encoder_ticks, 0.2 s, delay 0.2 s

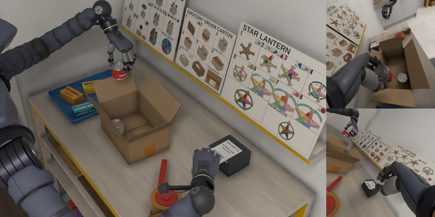R joints 20 58 -5 92 119 -56 -58, 563 -325 1062, 39 51 -77, 47 61 64, 11, tips 15 34 124, 21 60 126, 4 60 125, -13 60 122, -28 62 110. L joints 67 45 -38 88 96 -95 -22, 540 223 1112, -15 -7 -99, -44 90 0, 50, tips 15 -15 124, 21 -80 125, 4 -81 125, -13 -73 121, -27 -76 109. Torso joints 719. Base. Camera 29 -1054 1993, 38 68 -62, 88 -48 0
2280,2704,1997,3098,3402,1408,1390,11,15,34,124,21,60,126,4,60,125,-13,60,122,-28,62,110,2807,2562,1619,3053,3145,972,1796,50,15,-15,124,21,-80,125,4,-81,125,-13,-73,121,-27,-76,109,719,0,0,2048

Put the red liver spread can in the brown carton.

2279,2703,1997,3097,3403,1408,1387,11,16,34,124,21,60,126,4,60,125,-13,60,122,-28,62,110,2819,2424,1552,3077,3154,965,1761,36,17,-43,118,20,-63,123,5,-70,123,-13,-73,121,-27,-76,109,720,0,0,2048
